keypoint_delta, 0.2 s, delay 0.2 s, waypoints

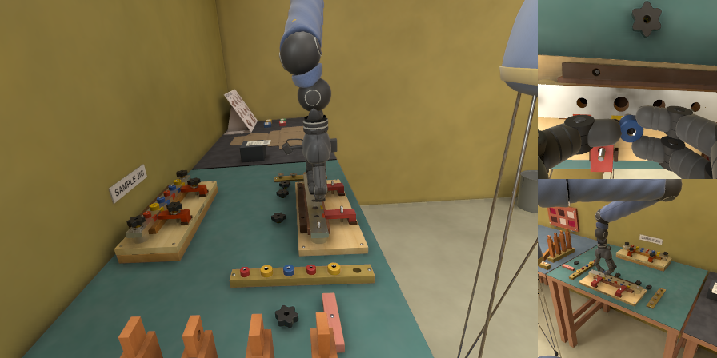R 102 340 730, 1 100 6, 6 -6 100, 11, tips 0 -17 157, 15 17 160, -15 15 160. Camera 426, -3 36 93, 100 9 0

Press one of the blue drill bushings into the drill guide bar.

R493511536502499513500500492t500508495i500490495m500492496
